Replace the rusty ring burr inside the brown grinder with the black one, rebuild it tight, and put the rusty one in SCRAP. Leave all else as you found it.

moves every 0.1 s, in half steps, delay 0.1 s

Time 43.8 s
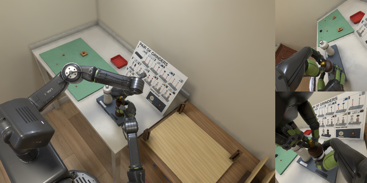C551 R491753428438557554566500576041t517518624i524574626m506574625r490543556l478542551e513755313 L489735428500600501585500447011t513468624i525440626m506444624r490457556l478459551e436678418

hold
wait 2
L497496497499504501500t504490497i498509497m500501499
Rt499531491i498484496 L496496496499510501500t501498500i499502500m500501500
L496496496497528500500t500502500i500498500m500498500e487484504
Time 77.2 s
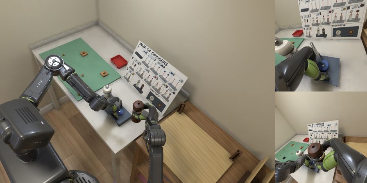C551 R514710393438557554565499576041t516517624i524573626m506573625r490543556l478542551e527736292 L488767428536593490474500403039t515490625i515417626m506456574r490459566l478461559e404696447

hold
L499498499
hold
Lt500496500i500504500
hold
Lt500496500i500504500
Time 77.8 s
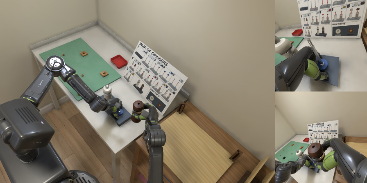C551 R514710393438557554565499576041t516517624i524573626m506573625r490543556l478542551e527736292 L489768428536593490474500403036t515488625i515419626m506456574r490459566l478461559e405696447

Lt500497500i500505500
Lt500496500i500505500
Li500506500
Lt500496500i500506500
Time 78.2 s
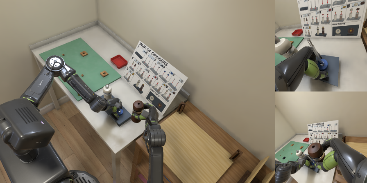C551 R514710393438557554565499576041t516517624i524573626m506573625r490543556l478542551e527736292 L489768428536593490474500403028t515484625i515425626m506456574r490459566l478461559e405696447

Lt500495500i500506500
Rt502532491 Lt499495500i499504500
Lt500496499i500505499
Lt500492498i501509497m500500498r500500498l501500498
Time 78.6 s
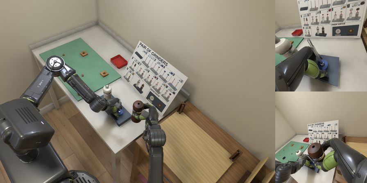C551 R514710393438557554565499576041t516517624i524573626m506573625r490543556l478542551e527736292 L489768428536593490474500403024t515481625i515428626m506456574r490459566l478461559e405696447

Lt501488498i502513497m500500497r500500497
Lt501488498m500500497r500500497l501499497
Lm500500497r500500497
Lm500500497r500500497l501499498
Lm500500497r500500497l500500498
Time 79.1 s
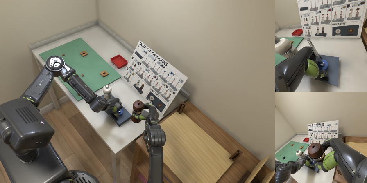C551 R514710393438557554565499576041t516517624i524573626m506573625r490543556l478542551e527736292 L489768428536593490474500403023t515481624i516430625m506456570r490459562l479460556e405696447

hold
L499494499m500500497r500499497l500500498
L499482499
L497466500m500500497r500499498l500499498
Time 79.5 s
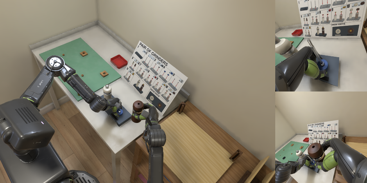C551 R514710393438557554565499576041t516517624i524573626m506573625r490543556l478542551e527736292 L489767428536593490474500403023t515481624i516430625m506456566r490459558l479460553e404696447

L497458500e492474497
L499454499m500499498r500499498e493470496
L499440499l500499499e486468497
L500422500e483462494
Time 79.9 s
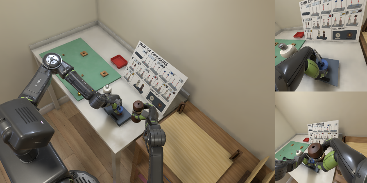C551 R514710393438557554565499576041t516517624i524573626m506573625r490543556l478542551e527736292 L489757428536593490474500403024t515481624i516430625m506455563r490458556l478459552e402690446

L497408500e480456491
L499396499e479452490
L499392499e479452487
L494396503500502500500e475458488
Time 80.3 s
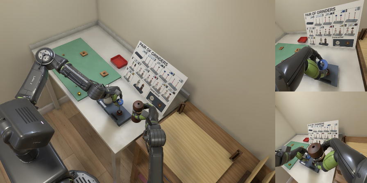C551 R514710393438557554565499576041t515517624i524573626m506573625r490543556l478542551e527736292 L489736428536593490474500403024t515481624i516430625m506455563r490458556l478458551e397680444

L471418525500506500500e448478500
L448444547500512500500e416500514
L430474562499516499500e398524521
L421492568499516499500
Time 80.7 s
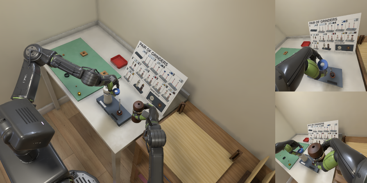C551 R514710393438557554565499576041t515517624i524573626m506573625r490543556l478542551e527736292 L479723437535593488467500406024t515481624i516430625m506455563r490458556l478458551e382679446

L418502571500516500500
L419508569500516500500
L422516569500514500500
L425528566500512500500
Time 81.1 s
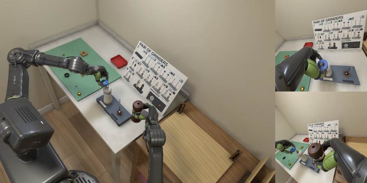C551 R514710393438557554565499576041t515517624i524573626m506573625r490543556l478542551e527736292 L462725452534593484456500410024t515481624i516430625m506455563r490458556l478458551e359690447

L428544561500510500500
L432556557501508501500
L440566553
L445572547
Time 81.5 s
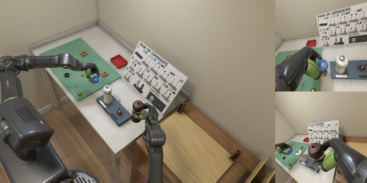C551 R514710393439557554565499576041t515517624i524573626m506573625r490543556l478542551e527736292 L448737465532593482451500413024t515481624i516430625m506455563r490458556l478458551e344702444

L447576543
L448576541
L455578537
L466578528
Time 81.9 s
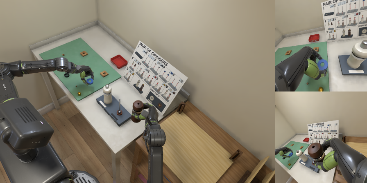C551 R514710393439557554565499576041t515517624i524573626m506573625r490543556l478542551e527736292 L437754474532593482451500413024t515481624i516430625m506455563r490458556l478458551e336708439

L480572514500500500500
L490566504
L497556500t502488498r499499500
L500542497
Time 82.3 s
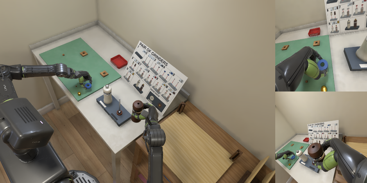C551 R514710393439557554565499576041t515517624i524573626m506573625r490543556l478542551e527736292 L435769477532593482451500413024t515481624i516430625m506455563r490458556l478458551e336710439

L500520497
hold
L500498497
hold
hold
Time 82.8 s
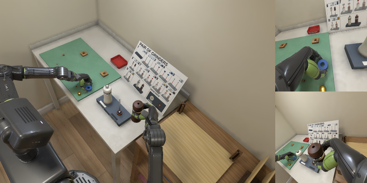C551 R514710393439557554565499576041t515517624i524573626m506573625r490543556l478542551e527736292 L435772477532593482451500413024t516481624i516430625m506455563r489457556l478458551e337710440

L500500497
L499504499
L499508499
L500508497
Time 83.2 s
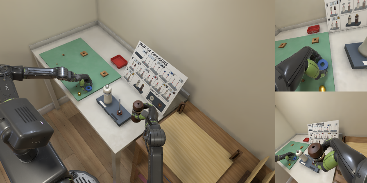C551 R514710393439557554565499576041t515517624i524573626m506573625r490543556l478542551e527736292 L435773477532593482451500413024t516481624i516430625m506455563r489457556l478458551e337711440

L500508497
L500496497
hold
hold
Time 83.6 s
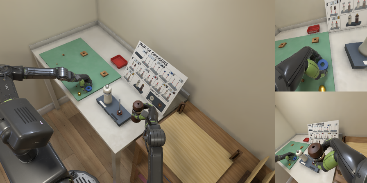C551 R514710393439557554565499576041t515517624i524573626m506573625r490543556l478542551e527736292 L435773477532593482451500413024t516481624i516430625m506455563r489457556l478458551e337710440

hold
hold
hold
Lt500494499i500506499
Lt500499500i500501500
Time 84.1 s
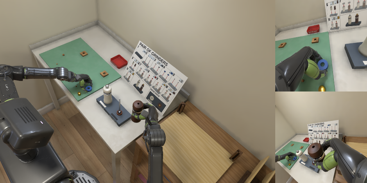C551 R514710393439557554565499576041t515517624i524573626m506573625r490543556l478542551e527736292 L435773477532593482451500413024t516481624i516430625m506455563r489457556l478458551e337711440

Lt500502500i500498500
Lt500504500i500496500
Lt500508500i500490500m500501503r500501502l500501501
Lt499506500i500491500m500501506r500500504l500500503
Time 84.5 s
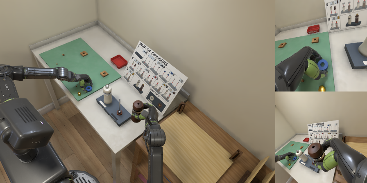C551 R514710393439557554565499576041t515517624i524573626m506573625r490543556l478542551e527736292 L435773477532593482451500413029t516485625i515426626m506455563r489457556l478458551e337711440

Lt499502500m500500506r500501504l500501504
Lm500500506r501503504l501503504
L500486497m500500505r501502504l501502504
L500462497r500502503l501501504
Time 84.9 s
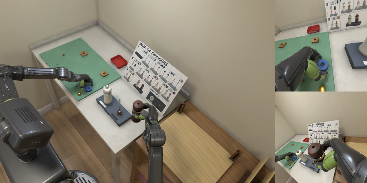C551 R514710393439557554565499576041t515517624i524573626m506573625r490543556l478542551e527736292 L435773477532593482451500413036t515488625i515418626m506456571r490460561l478461556e337710440

L504434493m500500502r500500502
L512412486500496500500r500500502
L524404476500492500500
L539406463500488500500r500500502
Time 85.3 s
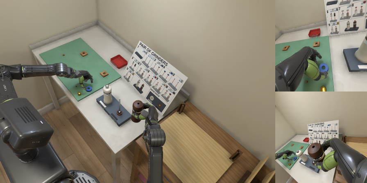C551 R514710393439557554565499576041t515517624i524573626m506573625r490543556l478542551e527736292 L436759475533593483453500412036t515488625i515418626m506456574r490460565l479461559e336709439

L548410454500484500500
L552412450500482500500
L553416449500484500500e558458525
L555420447500486500500e565452524
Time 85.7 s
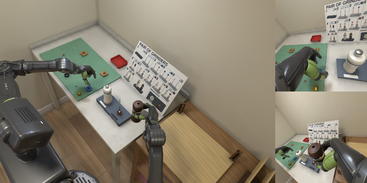C551 R514710393438557554565499576041t515517624i524573626m506573625r490543556l478542551e527736292 L447740466535593487464500407036t515488625i515418626m506456574r490460566l479461559e346703444

L559428443500486500500e573448521
Rt501532491 L566440436500488500500e585446519
L572454433500492500500e590448513
L576470429500496500500
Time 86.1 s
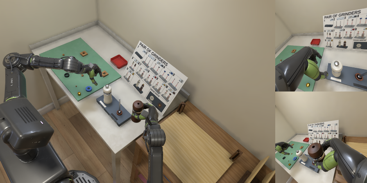C551 R514710393438557554565499576041t515517624i524573626m506574625r490543556l478542551e527736292 L460726454536593490473500404036t515488625i515418626m506456574r490460566l479461559e363691448

L576484426
L579490424
L578496425e604466486
L578502428e601470481
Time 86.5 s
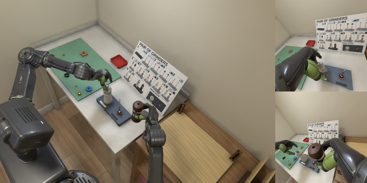C551 R514710393438557554565499576041t514517624i524573626m506574625r490543556l478542551e527736292 L477723438536593490474500403036t515488625i515418626m506456574r490460566l479461559e385684447

Rt504532491i499485496 L562522440501500499500
L536554462
L513578485
L501588496e517538509
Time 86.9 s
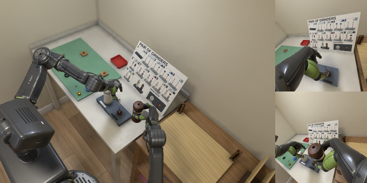C551 R514710393438557554565499576041t514517624i524573625m506574625r490543556l478542551e527736292 L488731428536593491474500403036t515488625i515418626m506456574r490460566l479461559e398686446

L497588500e513538507
L497588500e513542507
L497586500e513546507
L499586499e514544506
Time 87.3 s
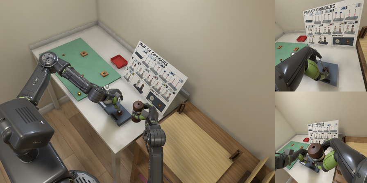C551 R514710393439557554565499576041t515517624i524573625m506574625r490543556l478542551e527736292 L489751428536593490474500403036t515488625i515418626m506456574r490460566l479461559e401694448

L496576499
L496556499
L497532500
L497516500
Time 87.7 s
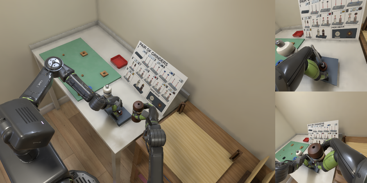C551 R514710393438557554565499576041t515517624i524573625m506574625r490543556l478542551e527736292 L489765428536593490474500403036t515488625i515418626m506456574r490460566l479461559e403701448

Rt505532491
hold
hold
L500500500
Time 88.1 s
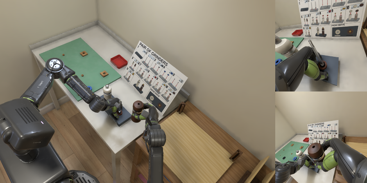C551 R514710393438557554565499576041t516517624i524573625m506573625r490543556l478542551e527736292 L488767428536593490474500403036t515488625i515418626m506456574r490460566l479461559e403702448

L500504500
L499508499
L496508499
L497508500
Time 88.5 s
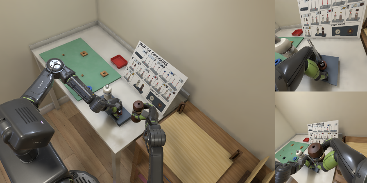C551 R514710393438557554565499576041t516517624i524573625m506573625r490543556l478542551e527736292 L489768428536593490474500403036t515488625i515418626m506456574r490460566l479461559e403703448

L499508499
hold
L499498499
hold
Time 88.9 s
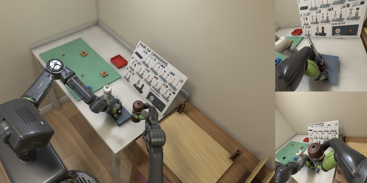C551 R514710393439557554565499576041t516517624i524573625m506573625r490543556l478542551e527736292 L488769428537593490474500403036t516488624i515418626m506456574r490460566l479461559e403703448

Lt499500500
hold
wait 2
Lt500495500i500505500
hold
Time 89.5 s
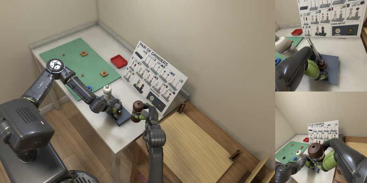C551 R514710393438557554565499576041t516517624i524573625m506573625r490543556l478542551e527736292 L489769428537593490474500403036t515488624i515419626m506456574r490460566l479461559e403703448

Li500505500
Lt500496500i500505500
Lt500496500i500505500
Rt502532491 Lt499496500i499506500
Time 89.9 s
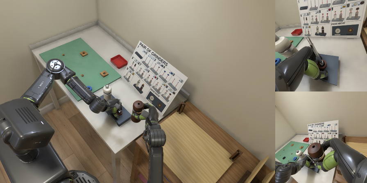C551 R514710393438557554565499576041t516517624i524573625m506573625r490543556l478542551e527736292 L489769428536593490474500403027t516483625i515426626m506456574r490460566l479461559e403703448

Lt499496500i499506500
Lt499495500i500506500
Lt499495500i500502500
Lt499495500
